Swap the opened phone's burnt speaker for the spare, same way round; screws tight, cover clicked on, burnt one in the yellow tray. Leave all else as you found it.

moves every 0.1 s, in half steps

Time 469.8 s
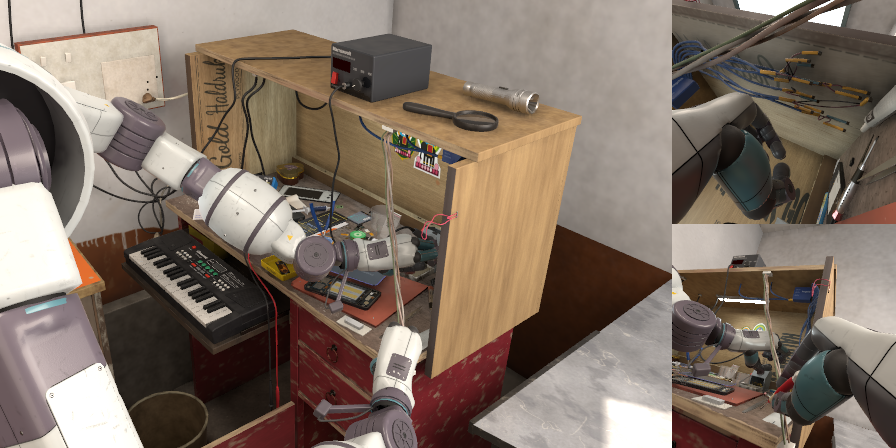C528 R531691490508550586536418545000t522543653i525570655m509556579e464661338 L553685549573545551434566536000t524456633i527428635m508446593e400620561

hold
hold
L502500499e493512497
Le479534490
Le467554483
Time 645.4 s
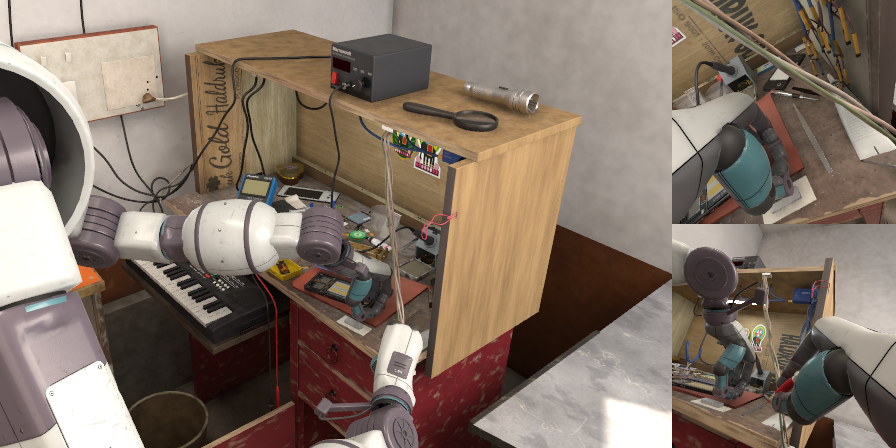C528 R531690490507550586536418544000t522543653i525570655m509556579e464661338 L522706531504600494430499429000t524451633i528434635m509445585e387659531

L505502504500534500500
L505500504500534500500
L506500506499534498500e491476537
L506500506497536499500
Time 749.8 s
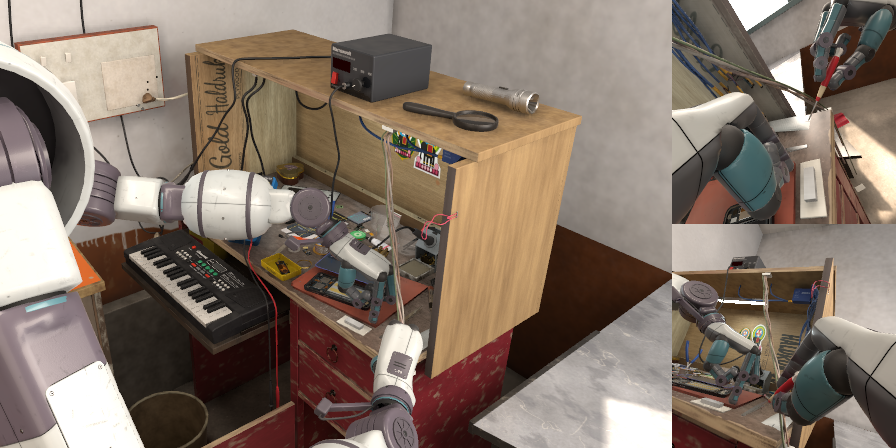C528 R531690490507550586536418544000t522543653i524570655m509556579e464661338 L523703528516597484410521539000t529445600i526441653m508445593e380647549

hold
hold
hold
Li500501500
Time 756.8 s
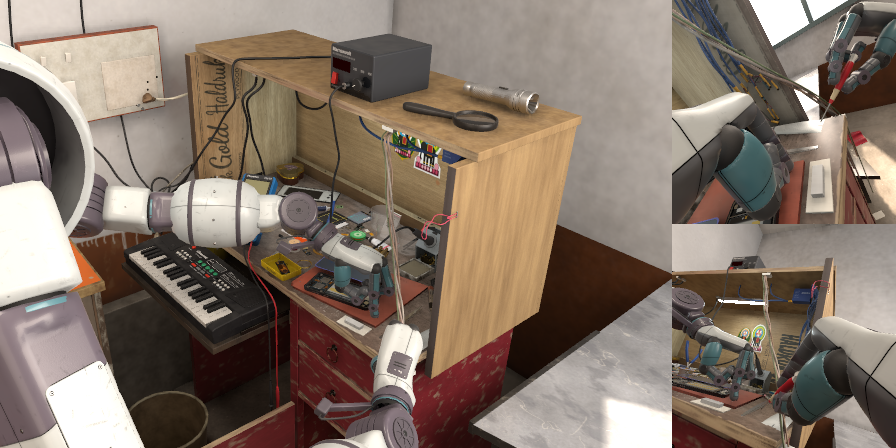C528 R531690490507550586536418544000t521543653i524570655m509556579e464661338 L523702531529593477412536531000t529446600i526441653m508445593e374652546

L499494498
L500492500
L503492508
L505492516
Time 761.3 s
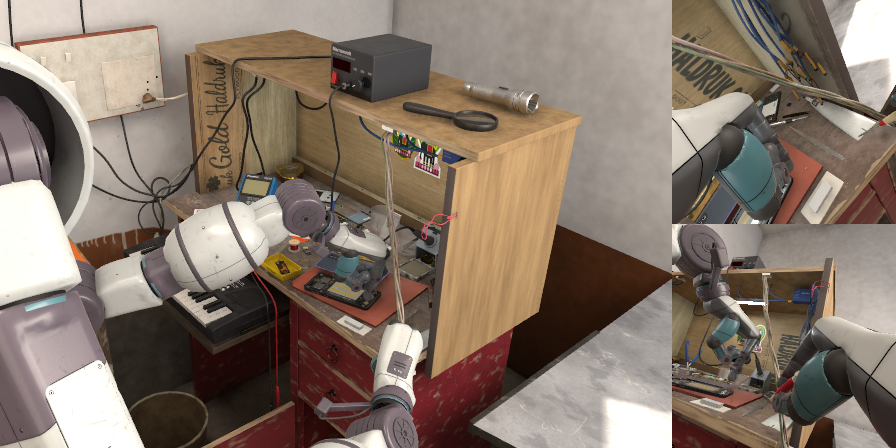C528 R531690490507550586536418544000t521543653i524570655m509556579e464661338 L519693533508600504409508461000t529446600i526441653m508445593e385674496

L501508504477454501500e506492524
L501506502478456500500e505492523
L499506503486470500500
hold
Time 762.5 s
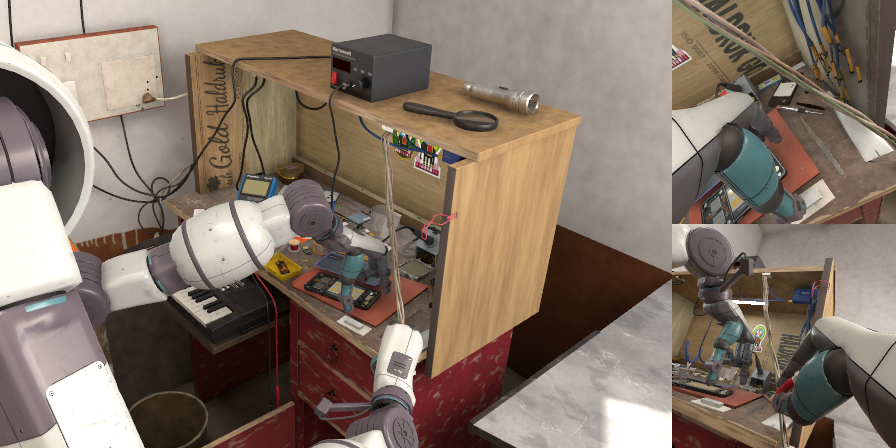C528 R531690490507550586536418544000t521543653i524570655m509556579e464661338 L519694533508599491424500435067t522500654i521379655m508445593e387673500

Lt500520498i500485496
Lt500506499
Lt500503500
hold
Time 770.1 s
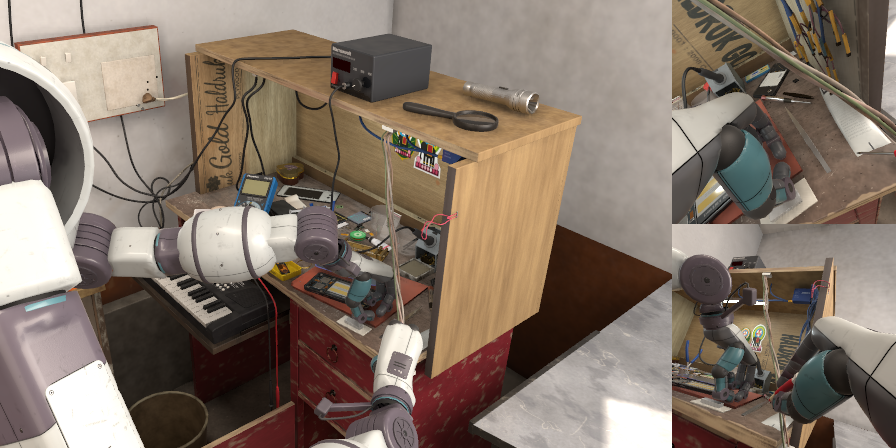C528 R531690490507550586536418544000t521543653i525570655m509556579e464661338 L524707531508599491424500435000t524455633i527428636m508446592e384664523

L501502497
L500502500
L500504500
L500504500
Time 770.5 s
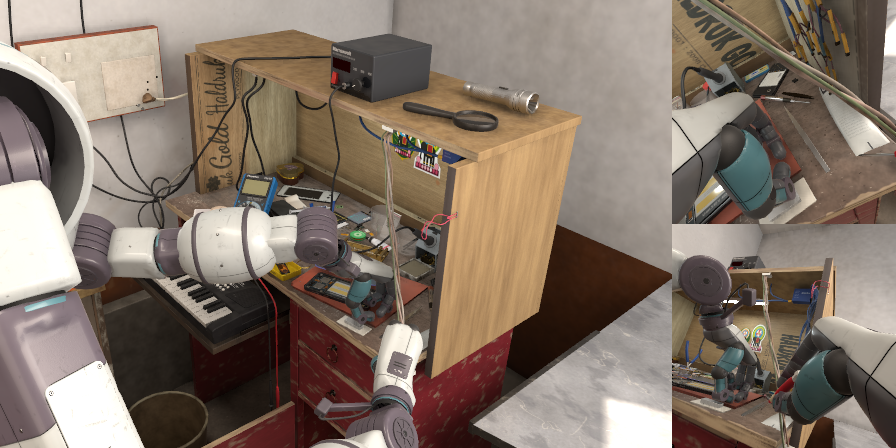C528 R531690490507550586536418544000t521543653i525570655m509556579e464661338 L524708531508599491424501435000t524455633i527428636m508446592e384665522

L500500500
hold
hold
hold
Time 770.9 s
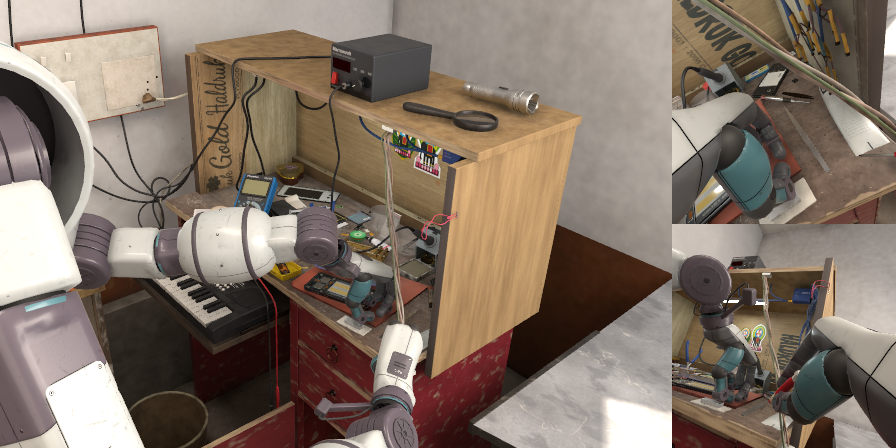C528 R531690490507550586536418544000t521543653i525570655m509556579e464661338 L524708531508599491424500435000t524455633i527428635m508446592e384665522

hold
hold
Li499500500
hold
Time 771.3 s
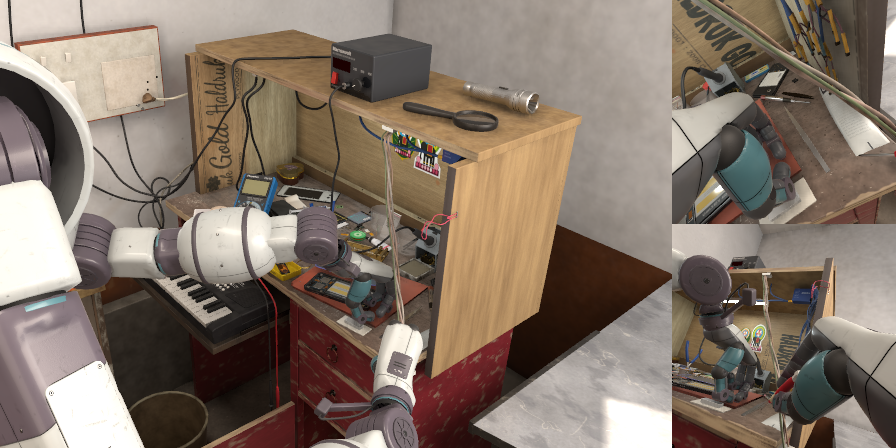C528 R531690490507550586536418544000t521543653i525570655m509556579e464661338 L524708531508599491424500435000t524456633i527428635m508446592e384665522

hold
hold
L501500502
hold
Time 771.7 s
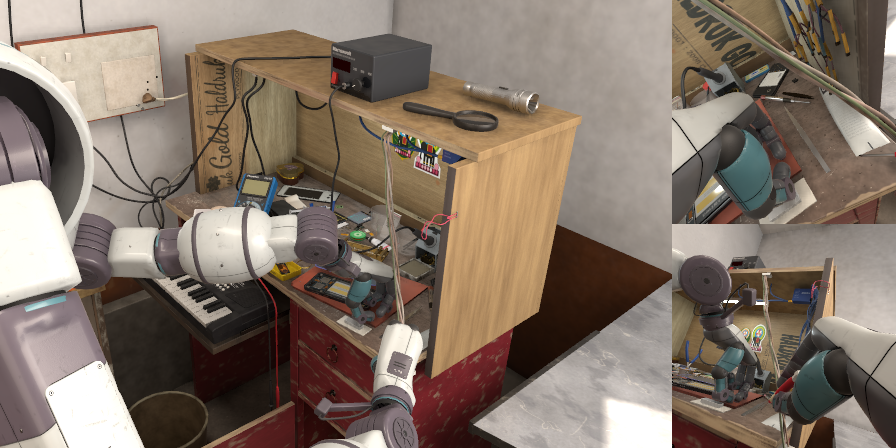C528 R531690490507550586536418544000t521543653i525570655m509556579e464661338 L524708531508599491424500435000t524456633i527428635m508446592e384665522

hold
hold
hold
hold
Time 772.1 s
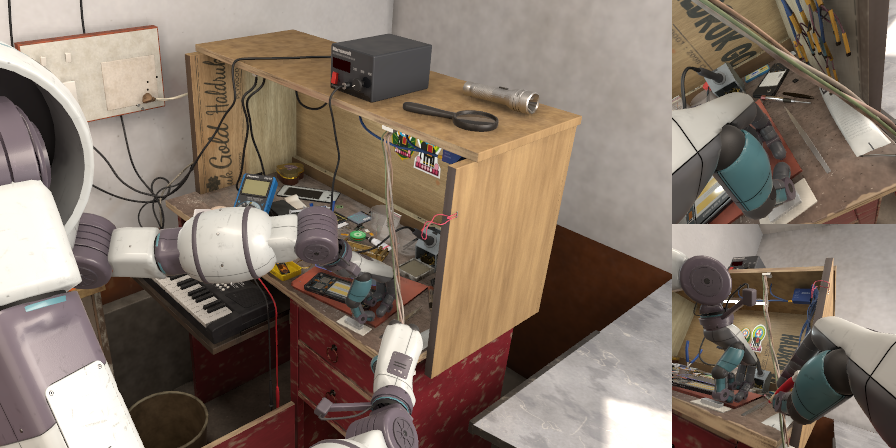C528 R531690490507550586536418544000t521543653i525570655m509556579e464661338 L524708531508599491424500435000t524456633i527428635m508446592e384664522

hold
hold
hold
Lt500499500i500501500
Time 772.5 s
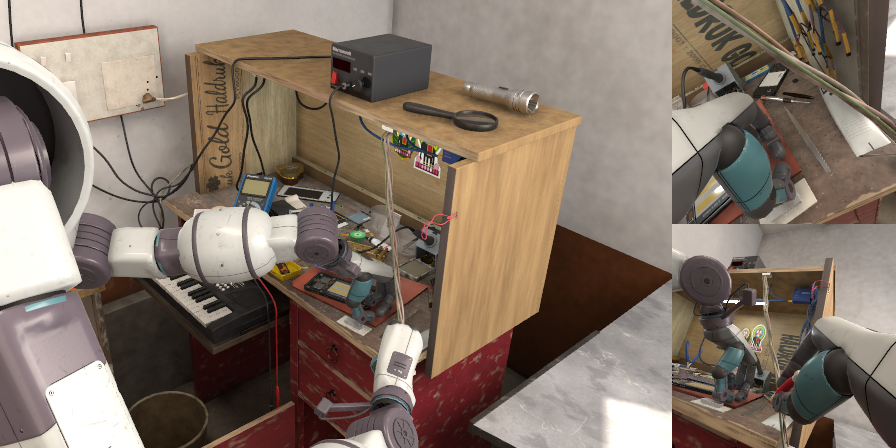C528 R531690490507550586536418544000t521543653i525570655m509556579e464661338 L524708531508599491424500435000t524456633i527428635m508446592e384664522

Lt500495500i501505500
hold
Lt500496500i501505500
Lt500497500i500503500
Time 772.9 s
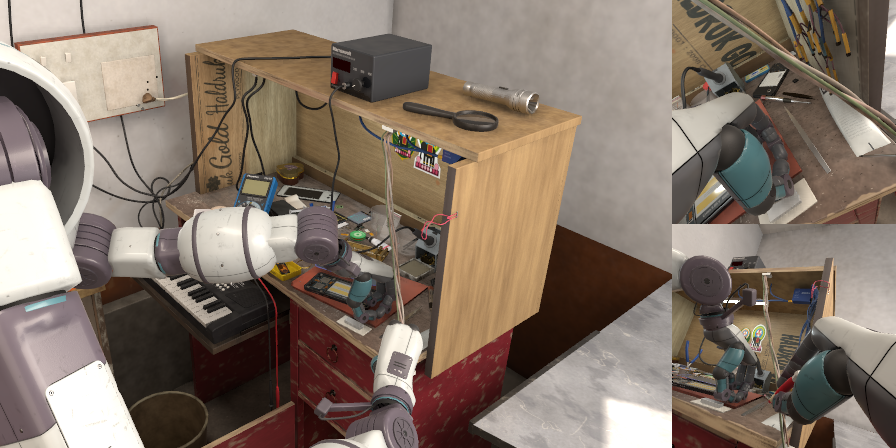C528 R531690490507550586536418544000t521543653i525570655m509556579e464661338 L524707531508599491424500435000t524451633i528433636m508446592e384664522

Lt500500499i500502499
Lt500498499i500503498m500500496
hold
Li500502499m500500496
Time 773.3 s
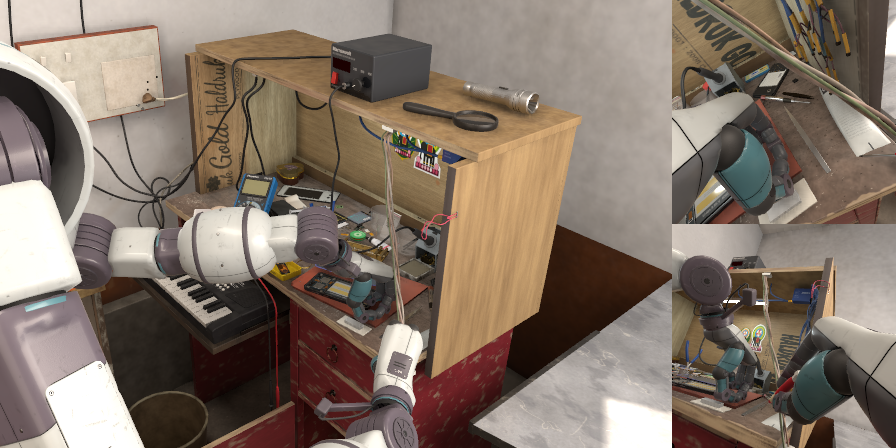C528 R531690490507550586536418544000t521543653i525570655m509556579e464661338 L524708531508599491424500435000t524451633i528434635m508445589e384664522

Li500503499m500500496
Lm500500496
Lm500500497
Lm500500498
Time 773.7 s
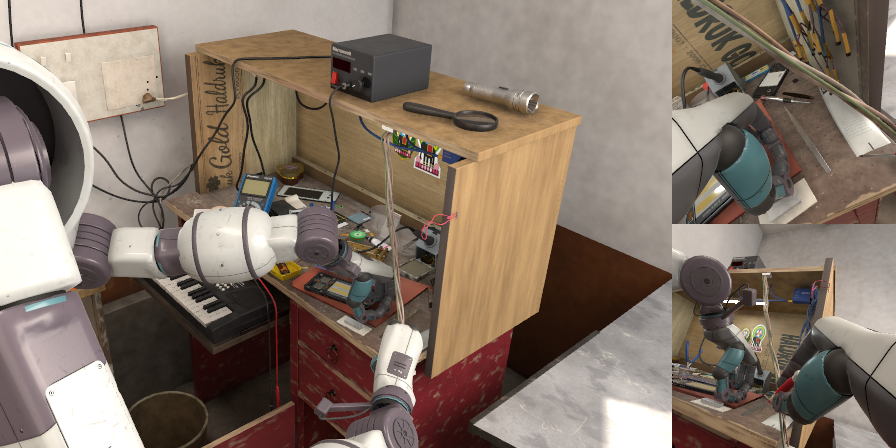C528 R531690490507550586536418544000t521543653i525570655m509556579e464661338 L524708531508599491424500435000t524451633i528435635m508445584e384664522

hold
Lm500500499
Rt502508498i501491497
hold
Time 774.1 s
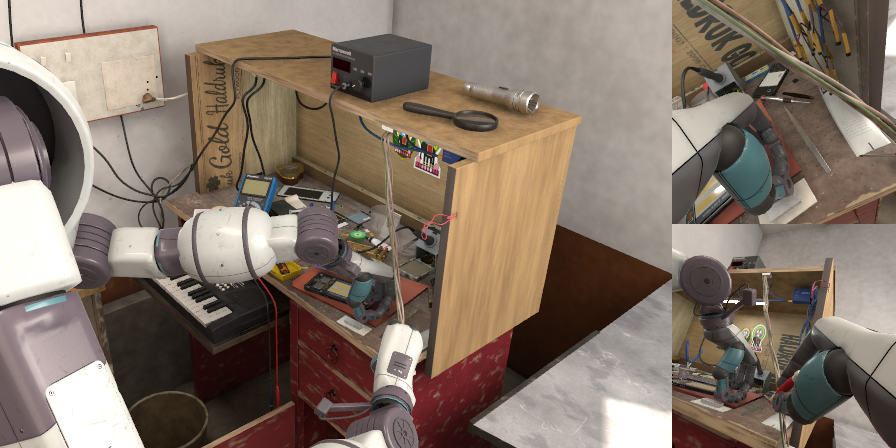C528 R531690490507550586536418544000t521543653i524570655m509556579e464661338 L524708531508599491424500435000t524451633i528435635m508445583e384664522

hold
L500498500
L500496500i500502499
Lm500500501
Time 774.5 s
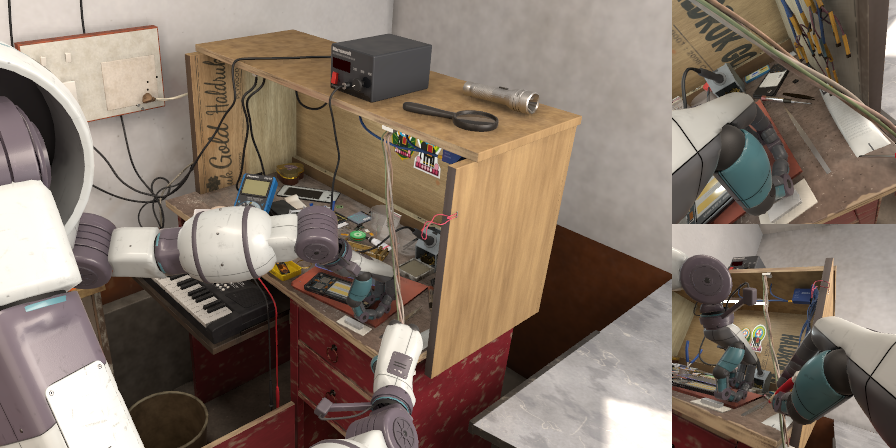C528 R531690490507550586536418544000t522543653i524570655m509556579e464661338 L524707531508599491424501435000t524451633i528435635m508445583e384664523

L500496500
L498494501
L498490501t500499499i500501499m500500501
L498490501
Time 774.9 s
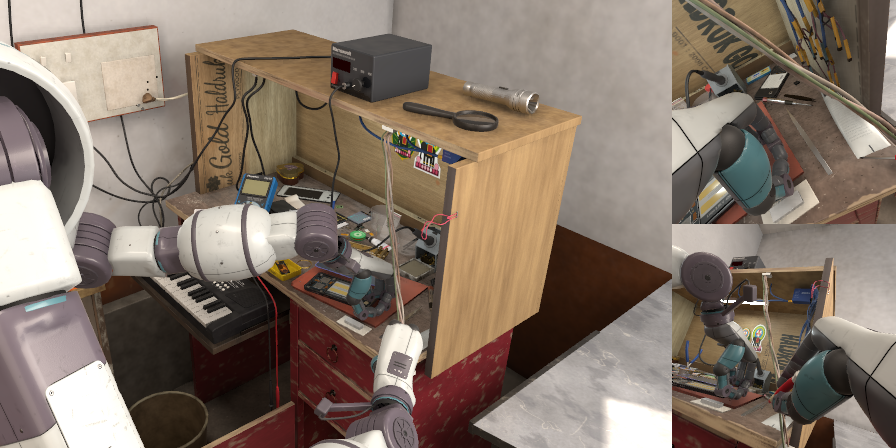C528 R531690490507550586536418544000t522543653i524570655m509556579e464661338 L524706531508599491424501435000t524451633i528434635m508445585e384664523

L496494505
L493496512
L492498513
L492496513
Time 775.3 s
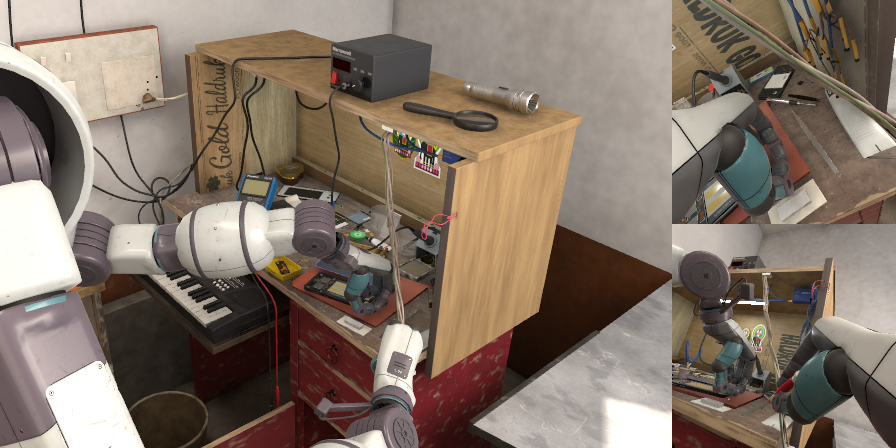C528 R531690490507550586536418544000t522543653i524570655m509556579e464661338 L523705533508599491424500435000t524451633i528434635m508445585e383664524

L494498509
hold
hold
hold
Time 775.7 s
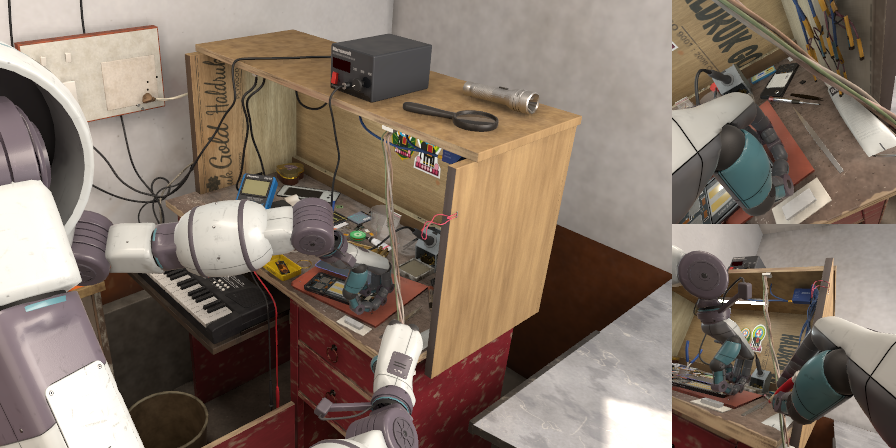C528 R531690490507550586536418544000t522543653i524570655m509556579e464661338 L522705534508599491424500435000t524451633i528434635m508445585e382664524

hold
hold
hold
hold
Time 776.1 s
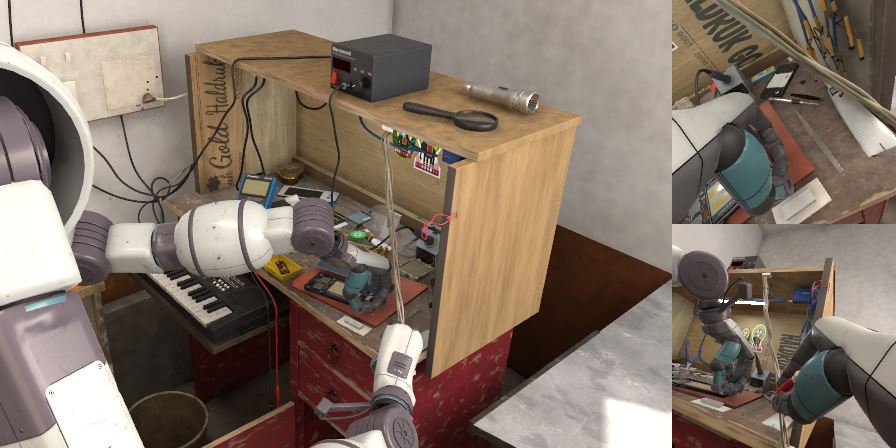C528 R531690490507550586536418544000t522543653i524570655m509556579e464661338 L522705534508599491424500435000t524451633i528434635m508445585e383664524

hold
hold
hold
hold
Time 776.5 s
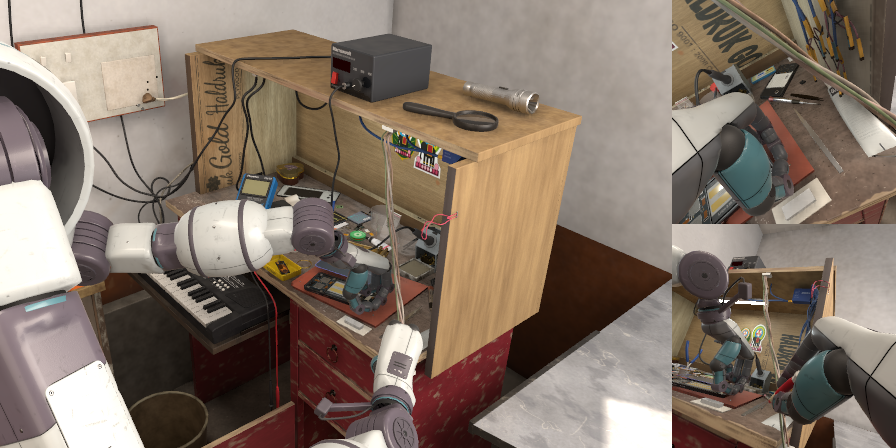C528 R531690490507550586536418544000t522543653i524570655m509556579e464661338 L522704534508599491424500435000t524451633i528434635m508445585e383664524

hold
hold
hold
hold
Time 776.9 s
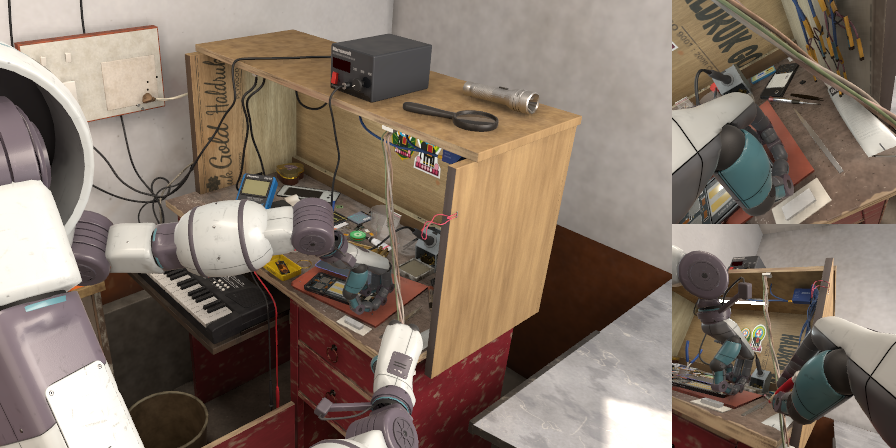C528 R531690490507550586536418544000t522543653i524570655m509556579e464661338 L522704534508599491424500435000t524451633i528434635m508445585e383664524

hold
hold
hold
hold
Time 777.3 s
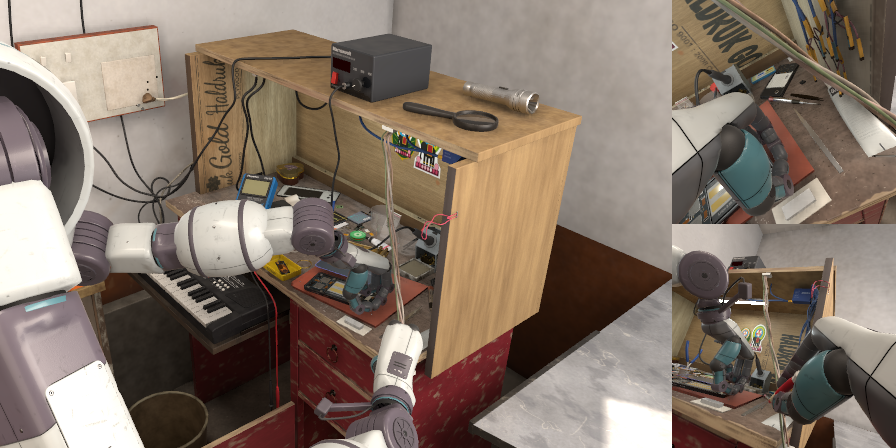C528 R531690490507550586536418544000t522543653i524570655m509556579e464661338 L522704534508599491424500435000t524451633i528434635m508445585e383664524

Li500502499
L499492503501508497500
L499478503502524492500
L499474506503540486500
L498482508502548484500
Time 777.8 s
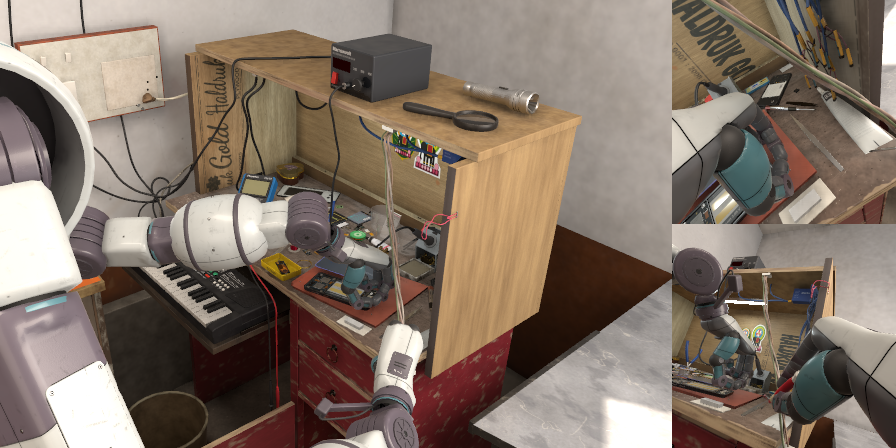C528 R531690490507550586536418544000t522543653i524570655m509556579e464661338 L522701534512599491415505447000t524451633i528434635m508445585e379662529

L498490508501550483500
L499490510500550481500
L499492510501550480500e468458568
L500492512501550480500
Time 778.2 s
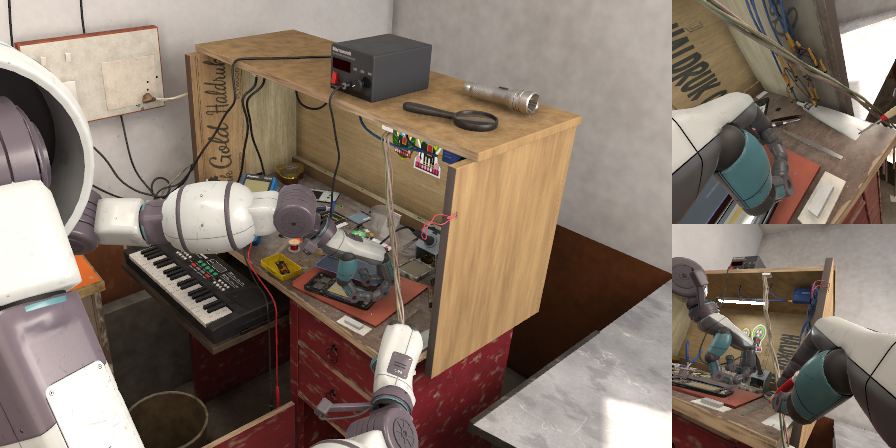C528 R531690490507550586536418544000t522543653i524570655m509556579e464661338 L522699535520597488404517480000t524451633i528434635m508445585e372656542

L499494513500550481500
L499492513500550481500
L500492514500550481500
L500494514501550483500
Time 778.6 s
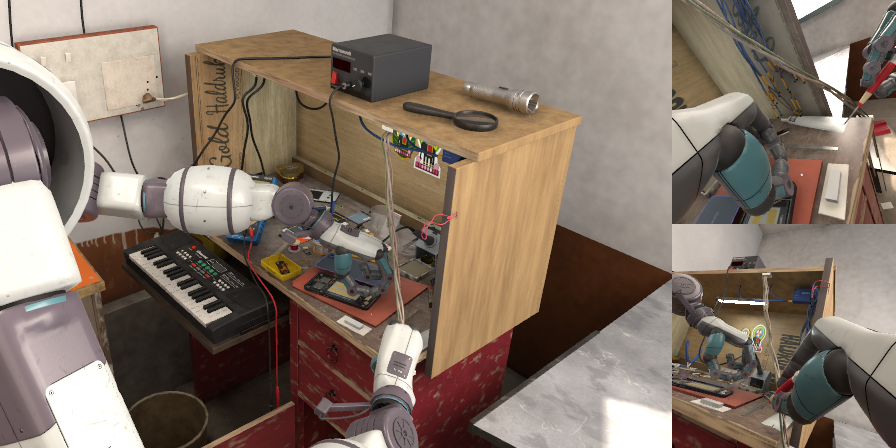C528 R531690490508550586536418544000t522543653i524570655m509556579e464661338 L523698537526595481405529514000t524451633i528434635m508445585e371646553

L502494511500540486500
L502496506499522491500
hold
hold
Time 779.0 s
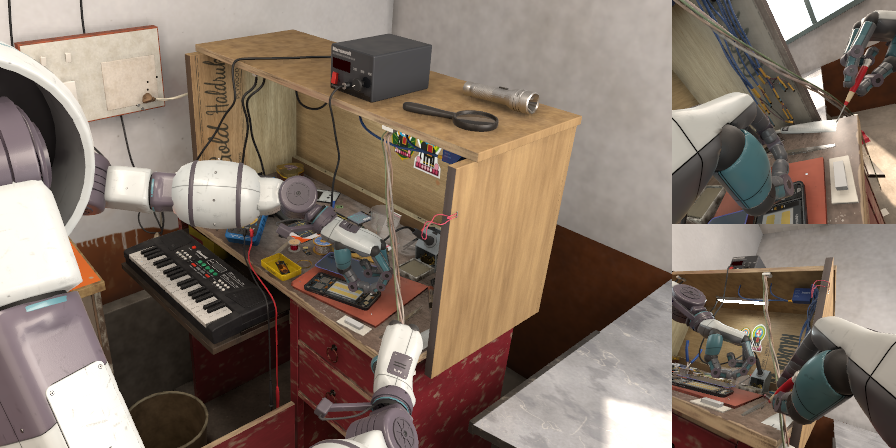C528 R531690490507550586536418544000t522543653i524570655m509556579e464661338 L523697539529593477412536531000t524451633i528434635m508445585e374644554

hold
Lt503498501i500497502m500500502
Lt527486501i497475512m500503517
Lt548469493i497430510m497474558
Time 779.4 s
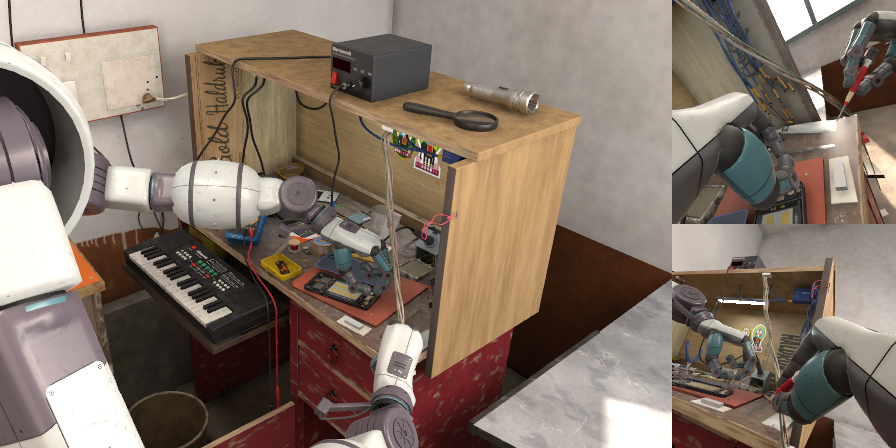C528 R531690490507550586536418544000t522543653i524570655m509556579e464661338 L523697538529593476412536531000t541444635i525417645m508448598e374644554

Lt551453478i506409492m497411564
Lt530445465i510428478m498372523
Lt503450462i511459474m501400485
Lt492469475i506484486m501456477
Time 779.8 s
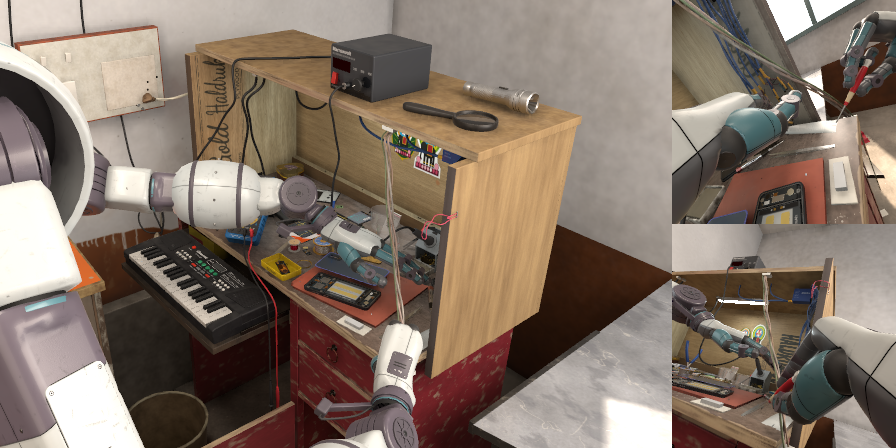C528 R531690490507550586536418544000t522543653i524570655m509556579e464661338 L523697538529593476412536531035t583380595i535328625m506321637e374644554

L500500500t494488489i502498499m501492493
Lt498508506i493528523m499524514
Lt493527516i489567535m499582518
Lt479543517i491597525m501616478
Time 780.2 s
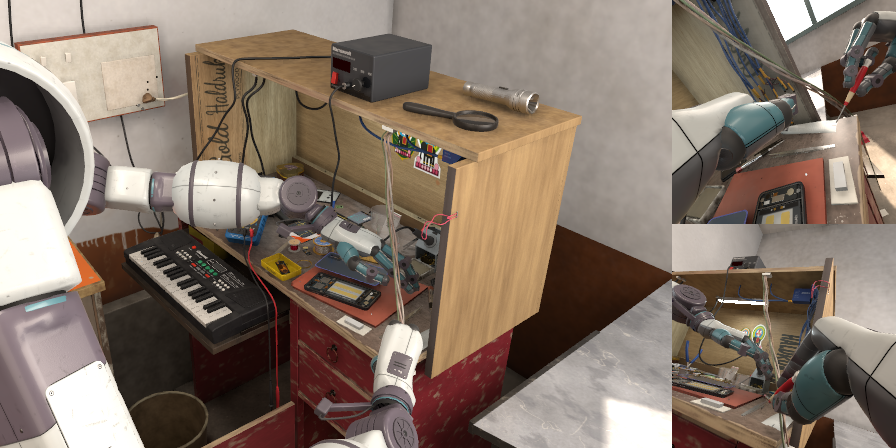C528 R531690490507550586536418544000t522543653i524570655m509556579e464661338 L523697538529593476412535531000t572392605i527373654m505379654e374644554

Lt464552504i497583507m503592447
Lt464543496i501548496m502540449
Lt475527492i502519495
Lt489511496i501505498m501502492
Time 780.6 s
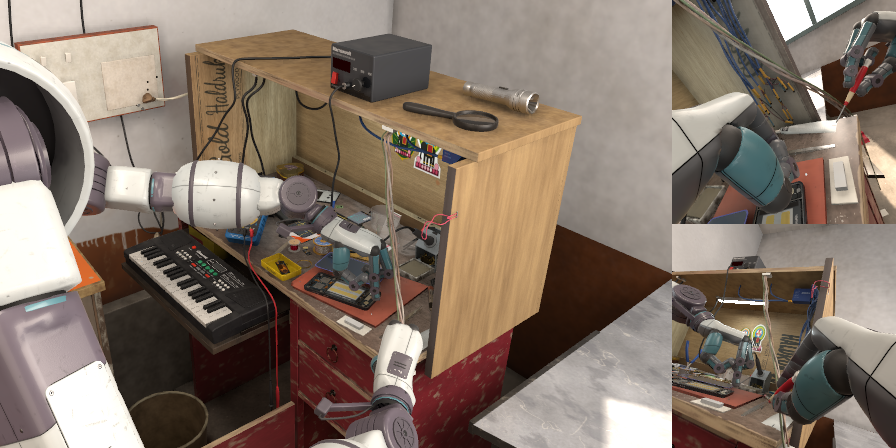C528 R531690490507550586536418544000t522543653i524570655m509556579e464661338 L523697538529593476412536531000t538443606i525435655m508445598e374644554

Lt492502495m501501495
L500502500t497499496i500501500m500500496
L500504500t497498495
L501506502t499498497
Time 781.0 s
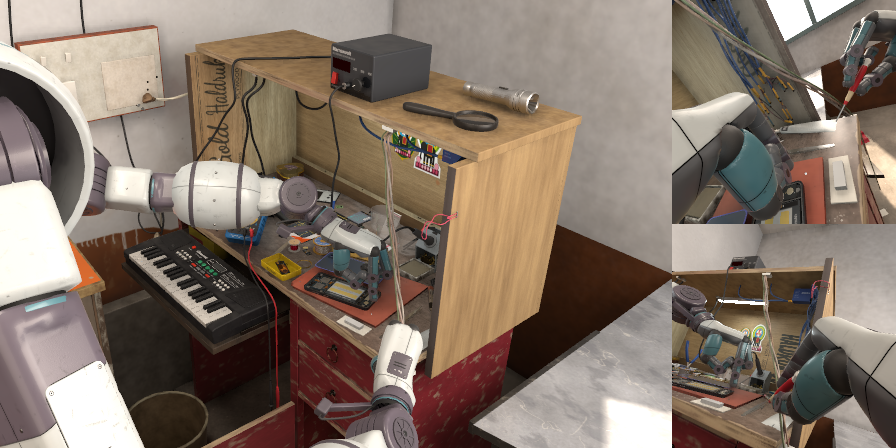C528 R531690490507550586536418544000t522543653i524570655m509556579e464661338 L523697538529593476412536531000t530446601i526440654m508446593e374644554

L501508502t500499498i500501500
L499508503t500499499
L499508503
L501506504
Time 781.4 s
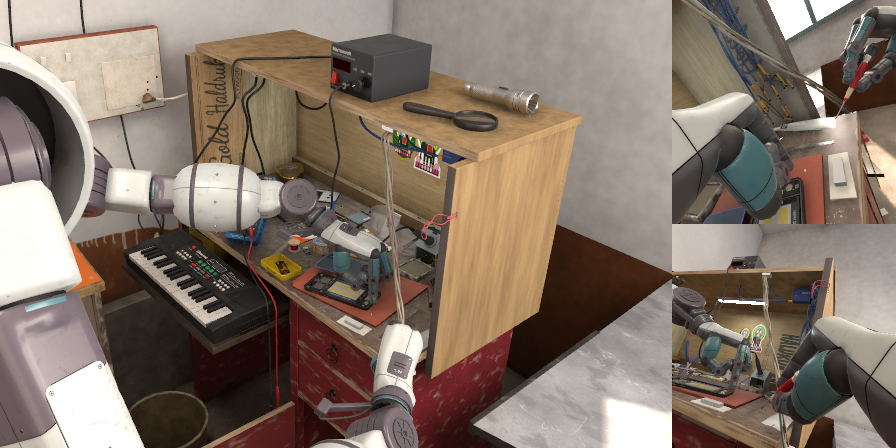C528 R531690490507550586536418544000t522543653i524570655m509556579e464661338 L523699539529593476412536531000t530446600i526441654m508446593e374645554

L501504502
hold
hold
hold
L496504491
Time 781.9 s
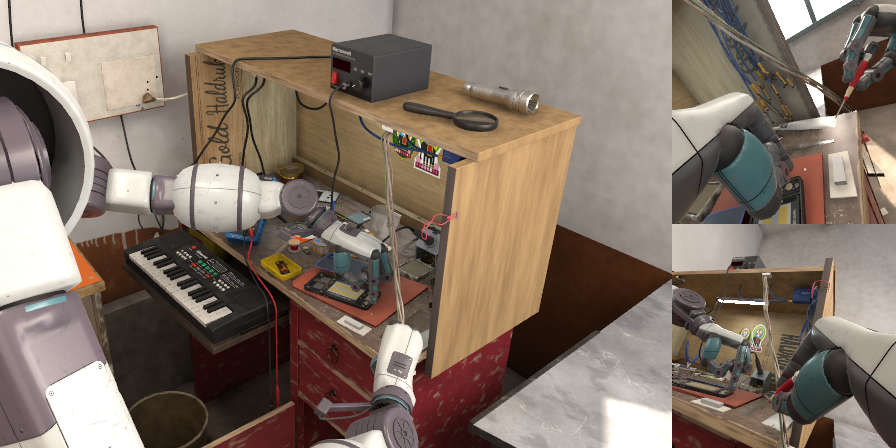C528 R531690490507550586536418544000t522543653i524570655m509556579e464661338 L523699539529593476412536531000t530446600i526441654m508446593e375645553

L494506480
L492510477
L493508478
L496508486
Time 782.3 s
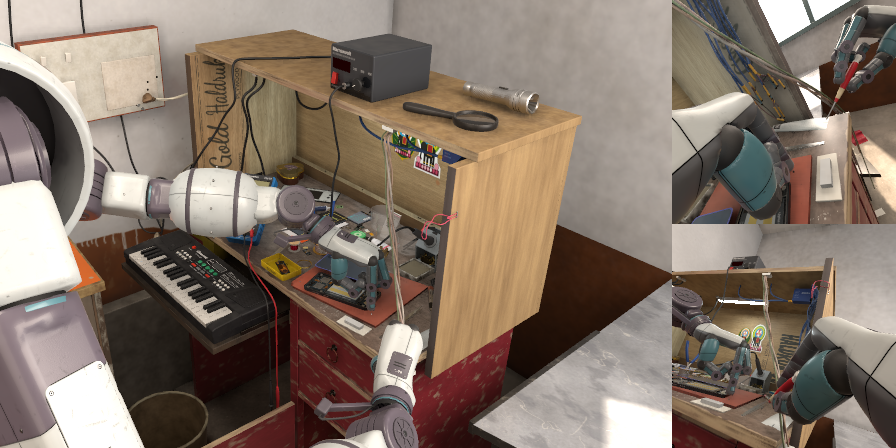C528 R531690490507550586536418544000t522543653i524570655m509556579e464661338 L522701534529593476412536531000t530445600i526441654m508446593e373646553

L498508494
L500506500
L500506500
hold
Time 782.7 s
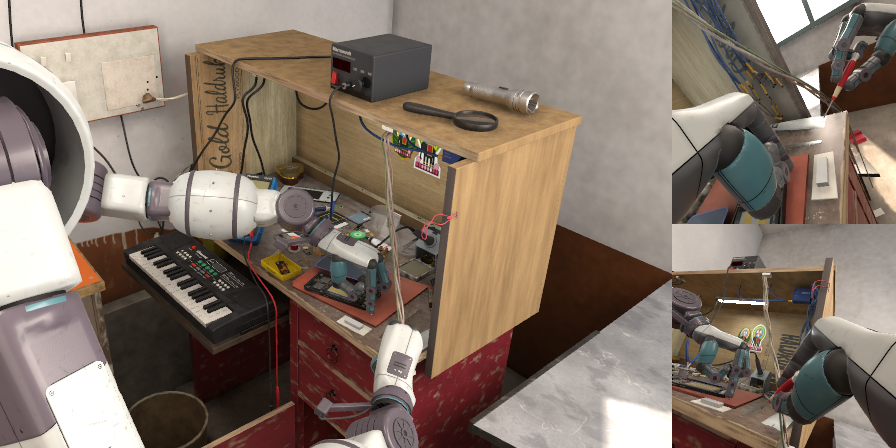C528 R531690490507550586536418544000t522543653i524570655m509556579e464661338 L522702534529593476412536531000t530445600i526441654m508446593e373647552

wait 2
L500502500
L500504500
hold
L500502500
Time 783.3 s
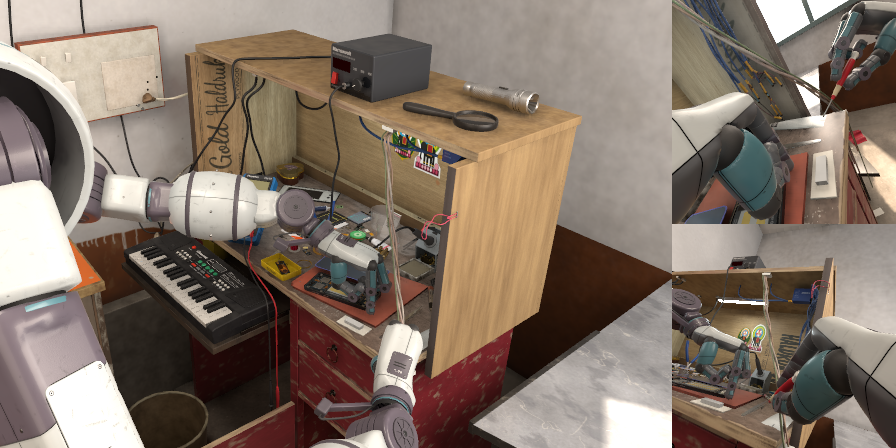C528 R531690490507550586536418544000t522543653i524570655m509556579e464661338 L522703534529593476412536531000t530445600i526441654m508446593e373647552

hold
L501502502
L504500502
L505500504
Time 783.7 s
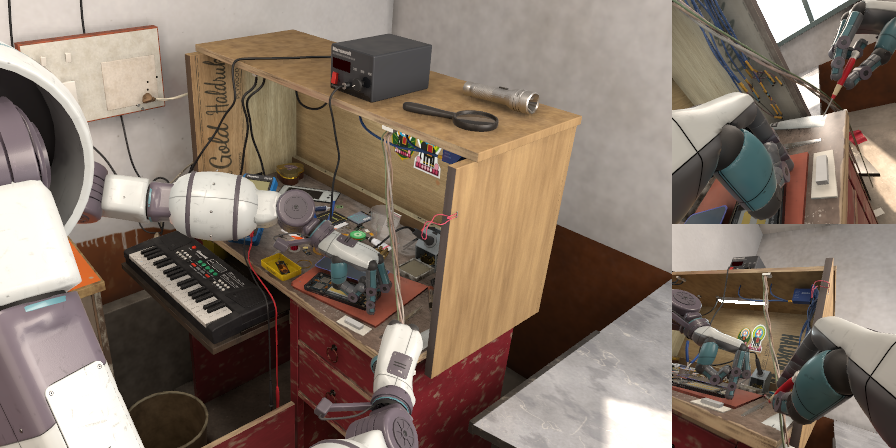C528 R531690490507550586536418544000t522543653i524570655m509556579e464661338 L522703534529593476412536531000t530445600i526441654m508446593e373647552

L505500504i500501500
L504502502
L504500499i499500500
L504500499
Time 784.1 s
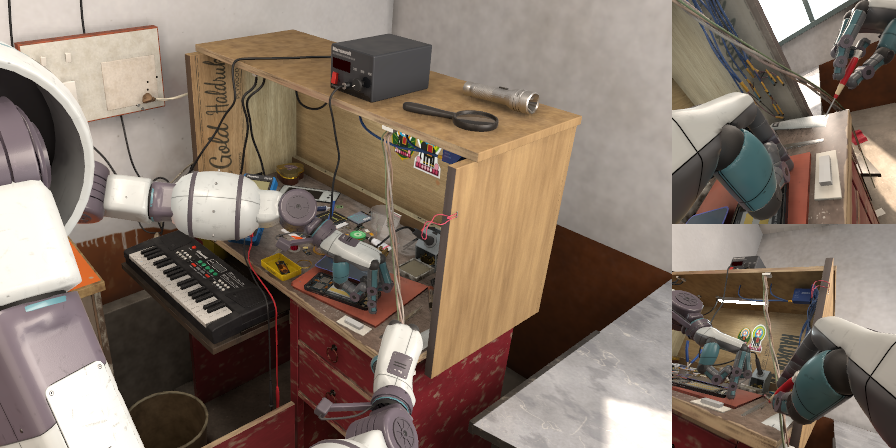C528 R531690490507550586536418544000t522543653i524570655m509556579e464661338 L523703535529593476412536531000t530446600i526441654m508446593e374647551

L504500499
L504502499
L504500499i500501500
L504500499
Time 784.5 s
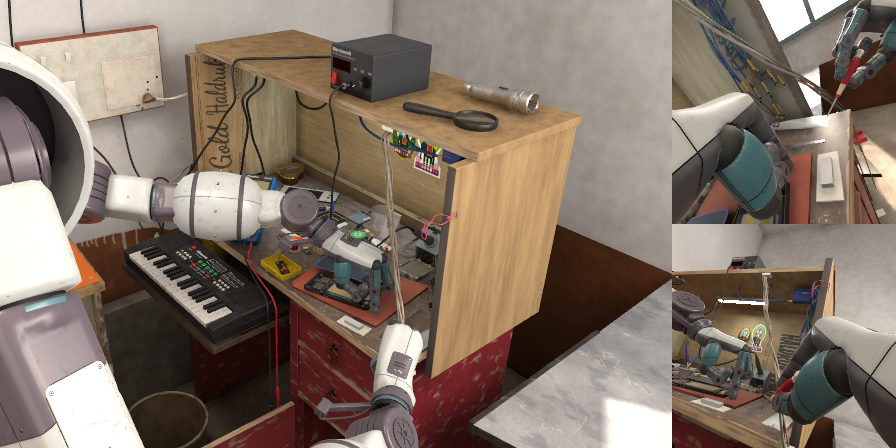C528 R531690490507550586536418544000t522543653i524570655m509556579e464661338 L524703535529593476412536531000t530446600i526440654m508446593e375647551

hold
hold
Li500501500
hold
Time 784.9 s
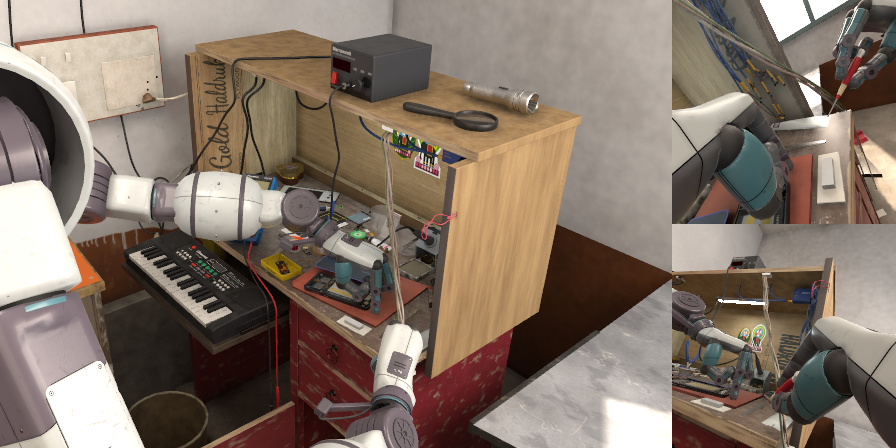C528 R531690490507550586536418544000t522543653i524570655m509556579e464661338 L524703535529593476412536531000t530445600i526440654m508446593e376647551

Li500501500
hold
hold
hold
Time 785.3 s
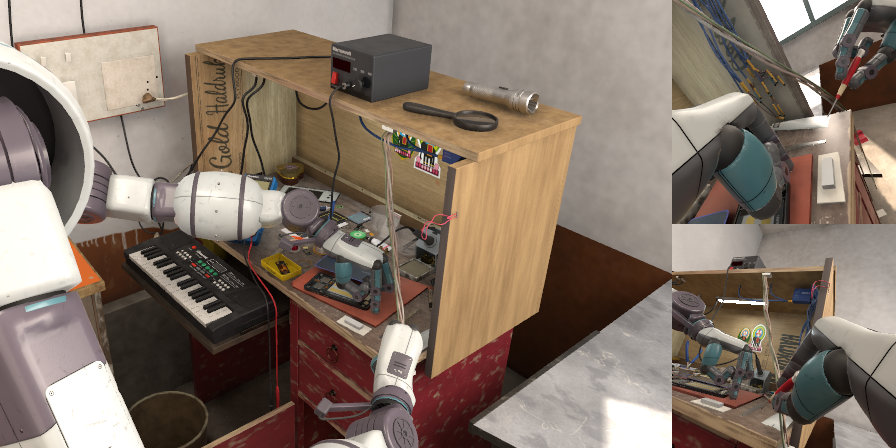C528 R531690490507550586536418544000t522543653i524570655m509556579e464661338 L524703535529593476412536531000t530446600i526441653m508446593e376647551

hold
L500498500
hold
L500496500
